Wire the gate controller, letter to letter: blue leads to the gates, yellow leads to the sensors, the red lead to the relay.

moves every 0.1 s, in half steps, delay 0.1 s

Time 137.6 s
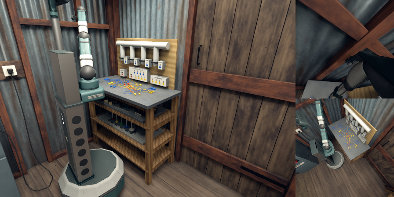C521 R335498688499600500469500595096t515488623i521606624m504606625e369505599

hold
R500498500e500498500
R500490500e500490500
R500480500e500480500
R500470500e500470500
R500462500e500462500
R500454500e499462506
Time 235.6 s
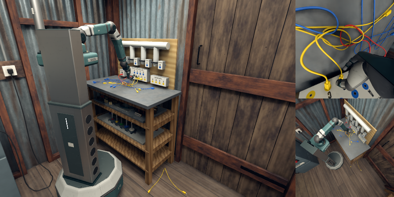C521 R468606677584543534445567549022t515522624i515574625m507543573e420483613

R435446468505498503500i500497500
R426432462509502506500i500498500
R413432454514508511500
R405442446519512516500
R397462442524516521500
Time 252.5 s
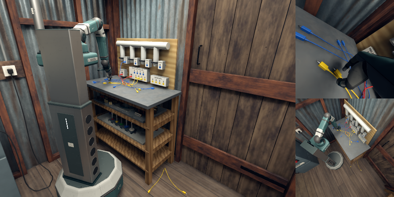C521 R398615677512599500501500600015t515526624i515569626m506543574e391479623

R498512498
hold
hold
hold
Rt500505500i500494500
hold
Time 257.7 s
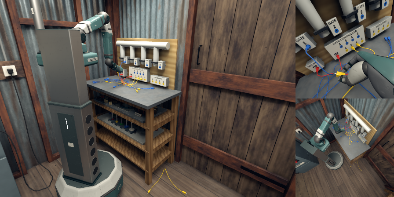C521 R428586665473549583592538507001t514535624i516556626m506545564e412463609

R602504419499562545500
R603510425499562543500
R605524444501556535500
R606538469501546527500
R609556496500534518500
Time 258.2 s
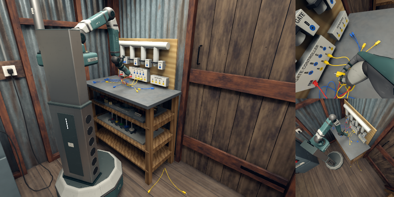C521 R455589649503543590564568465001t514535624i516556626m506545564e426462600

R607566514500526510500
R599566524501518506500
R588556530501514504500
R569538530499508504500
R551522529
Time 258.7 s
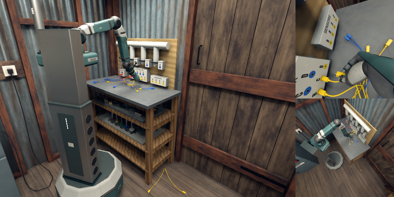C521 R481604655516543589550574455001t515535624i516556626m506545564e435479601

R532510521
R518504514
R509500506
hold
hold
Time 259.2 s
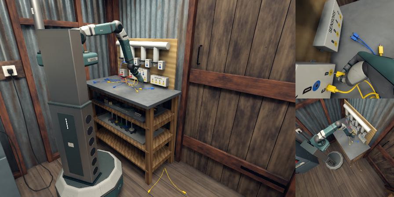C521 R487606659516544588549574454001t515535624i516556626m506545563e436483601

hold
R502500502496498501500
R505500505491496506500
R507498506484492509500
R509496506479490512500
R509496506479490512500
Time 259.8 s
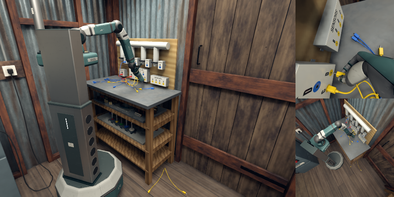C521 R487607660510552585548572450001t515535624i516556626m506545563e436481601

R507498506484492509500
hold
hold
R502500502500500500500
R505500507
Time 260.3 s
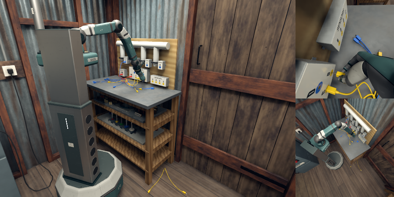C521 R488607660504560580546570445001t515535624i516556626m506545563e436482600

R508500510
R510498510
hold
hold
R504500503
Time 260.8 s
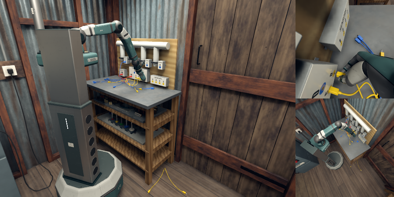C521 R490606662504560580546570445001t514535624i516556626m506545563e437483601

hold
Rt504525490i505476489m500500499
R503498505t505531486i506471485
R506498509t505532486i506470484
R514496521
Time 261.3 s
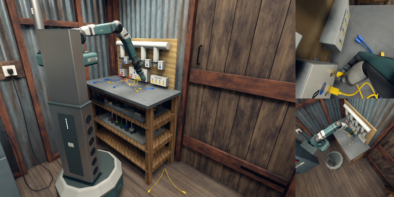C521 R490606662504560580546570445000t513535624i516556626m506545563e437483601

R520494531i506469484
R517494526500498498500
Rt510530487
hold
hold
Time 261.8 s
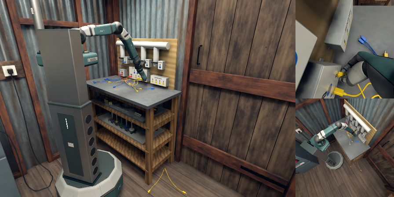C521 R492606665503561579546570445000t510537624i516557626m506545563e437485601

hold
Rt511530487
hold
R506498511t506516495i503483494
R505498507t499500500i500499500
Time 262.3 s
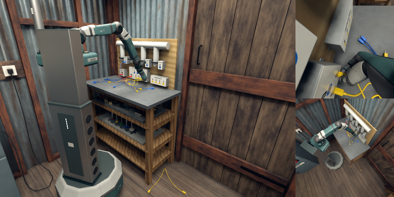C521 R492606665503561579546570445000t510537624i516558626m506545563e437485601

R504500503500500500500t500498500i500502500
R504500501t500496500i499503499
R499498494t502490500i499509499m500500502
R499490485500502500500t505488500i499510499m500497504
R497482475t504493500i499507499m500500505
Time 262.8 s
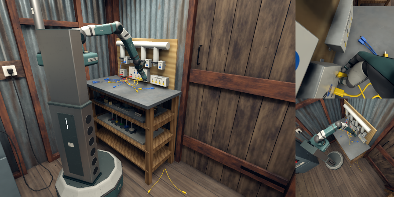C521 R492605664503561579546569445014t511527624i515567625m506544565e437483601

R497474465500504500500t503498500i500502500m500498505
R497472465500504500500m500500506
R498476471500504500500t501501500m500500505
R500486482i500499500m500501504
hold
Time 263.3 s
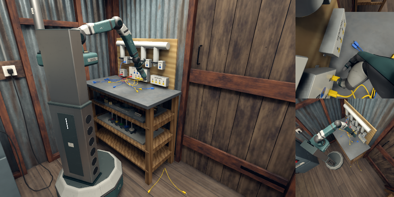C521 R492599656506561579544569443016t514525624i515569625m507543573e437475597

hold
hold
R495500483498498500500
R492500462496496499500
R488500430493492496500
R484500407489486496500
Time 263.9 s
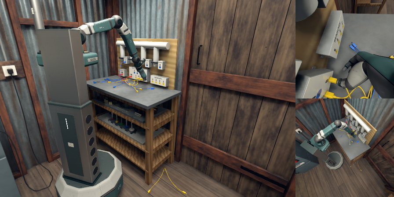C521 R491599651505562578546568443016t514525624i515569625m507544574e438472594

R487500405483476494500
R494500419479466494500
R507498446475454491500
R517498469473444492500
R522498484473436494500
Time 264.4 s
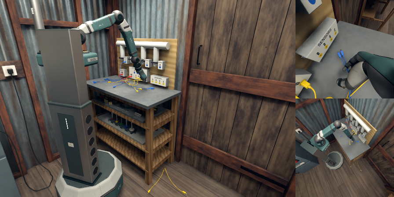C521 R489599630487575565567554450016t514525624i515569625m507544574e442467586

R523498488473432494500
R524498491475432495500
R528500491476434495500
R546506497480442496500
R567512503482452498500
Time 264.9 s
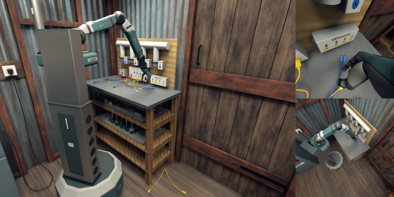C521 R495600626463588529590542486016t514525624i515569625m507544574e445471584

R586518507488466500500
R596522509492478498500
R580518508496488499500
R554512507498494500500
R526504503
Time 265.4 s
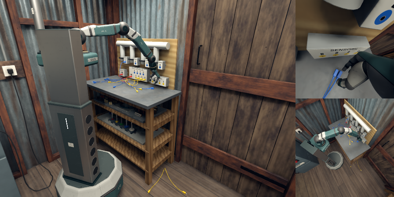C521 R516604628458590511591542504016t514525624i515569625m507544574e452491583

hold
R502500500500500498500
hold
hold
R496508501
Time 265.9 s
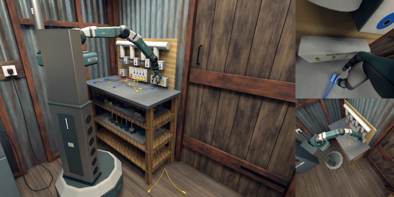C521 R518605628458590511591542505016t514525624i515569625m507544574e452492583

R493518503
R489532504500498500500
R485540503
R484538499
R485530493
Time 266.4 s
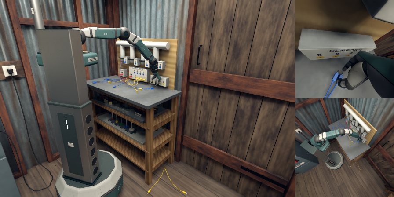C521 R515612629458590511591542506016t514525624i515569625m507544574e452497584

R479518481
R475508470500502500500
R482498468500504500500
R490490471500504500500
R502478480500504500500
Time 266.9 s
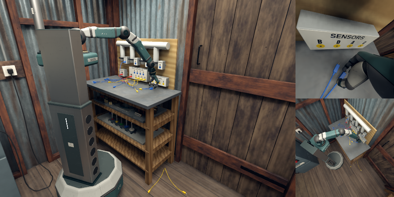C521 R511615622458590512591541504016t514525624i515569625m507544574e452491582

R513464484
R518448483500504500500
R518440483500504500500
R515446487500504500500
R510460490
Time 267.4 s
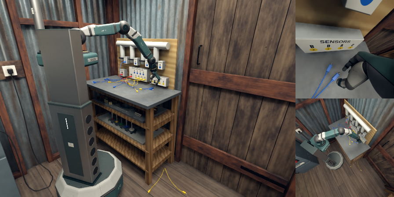C521 R514603618459590513591541501016t514525624i515569625m507544574e452482579

R505478495
hold
hold
hold
R498502502499490496500t501498500i500502500
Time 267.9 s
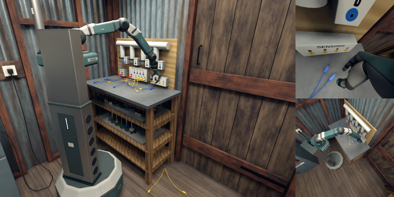C521 R515599617459590513591541500016t514525624i515569625m507544574e452480578

R493504505498478489500
R488508508498462481500
R483512511495446473500
R479514514493436466500
R474516515490432461500
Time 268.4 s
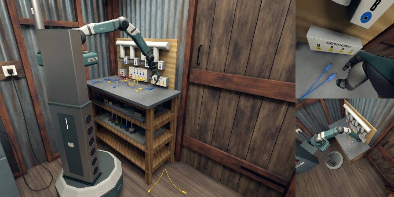C521 R513601618472596499592527529019t515523624i515570625m507544574e450477580

R474516515488432459500
R473518513484434458500
R475518511484440458500
R475516511484446460500
R482514509486460469500
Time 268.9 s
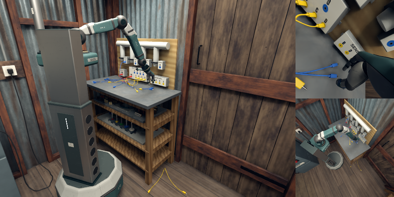C521 R508606621516597482565503576019t515523624i515570625m507544574e447476584

R489510506490474480500
R495504503496488491500
R498500502499496496500
hold
hold
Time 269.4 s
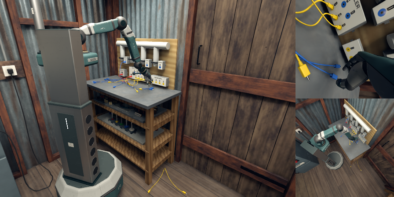C521 R507607622532593481552500586019t515523624i515570625m507544574e447477586

R502512498500502502500
R505524497
R505538495500502502500
R507544495502504502500
R505538497
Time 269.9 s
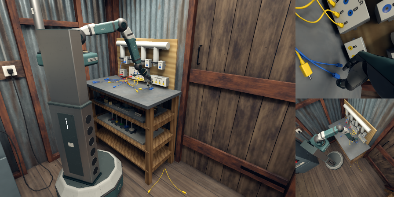C521 R507613621530593480553501585019t515523624i515570625m507544574e448483586

R502524498
hold
hold
hold
R500502500
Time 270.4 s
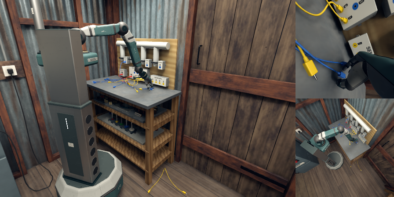C521 R508617621530593481554500584019t515523624i515570625m507544574e449486586

Rt500504500i500495500
hold
Rt500504500i500495500
Rt500503501i500494500
Rt499503501i500494500
Rt500504500i501493500
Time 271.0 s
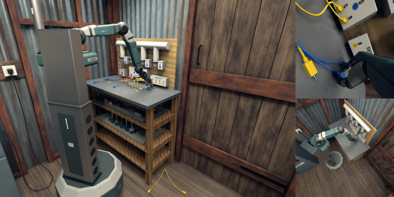C521 R508617621530593481554500584010t515528625i515564626m507544574e449486586

Rt500506500i501493500
Rt500506500i501493500
Rt500505500i501492500
Rt500502499i501494498
R498504498498498500500t500504498i501493497m500500498
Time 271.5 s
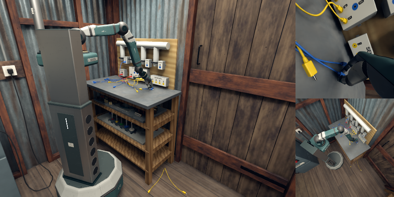C521 R508617621530593481554500584003t515533625i516559627m507544574e449486586

R498504498495492495500m500500497
R496504499493486486500t501505498i501495498m500500497
R494506499489474473500m500500497
R492506498483464462500
R490508498481462453500
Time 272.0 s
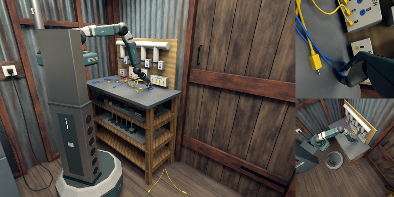C521 R508617621550585481538499592003t516534624i516558626m507544570e449488587

R492510500481464451500
R492508498486474460500
R496506499491484474500
R498504500497492487500
hold
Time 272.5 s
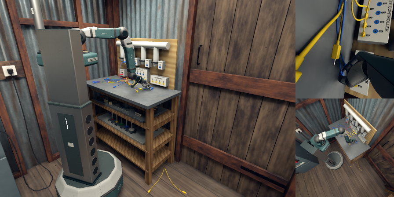C521 R507618621576564486518500598002t516534624i516558626m507544569e449495589

hold
R500500500500500500500t500506499i501494498m500500499
Rt501512497i502488496
Rt501518494i503481493m500500497
Rt501513496i502486495m500500497
Rt501508498i502491497m500500497
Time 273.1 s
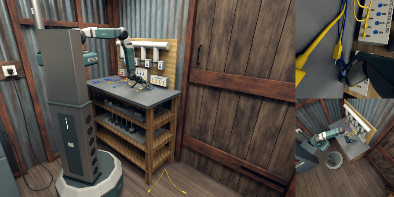C521 R507618621576564486518500598001t515535624i516557626m507544567e449495589

R500498500m500500497
R500488500498498500500
R500474500496498499500i501491497m500501498
R493450503494496499500
R482426507490492498500
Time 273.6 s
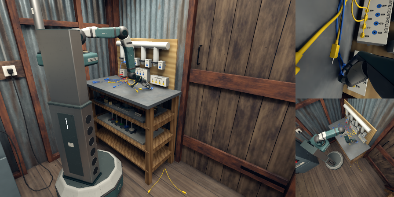C521 R507614621576563485517502599002t515534624i516557626m507545563e448489589

R464408515486486497500t501510497i501490497
R447400522482480498500
R435408528476474497500t501512496i502488496
R432426533469466494500t501514496i502486495
R437454538459456492500t502515495i503484494
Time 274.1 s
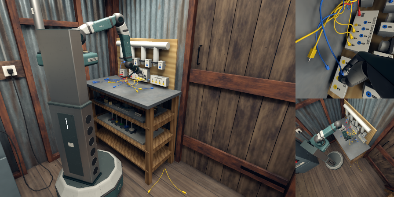C521 R495591626580559490499518598002t515534624i516557626m507545563e437464591

R445478542451450490500t502517494i503482493
R448494546449444490500t502519493i504480491
R451502551451442490500
R458510565457446491500
R469518583467450491500
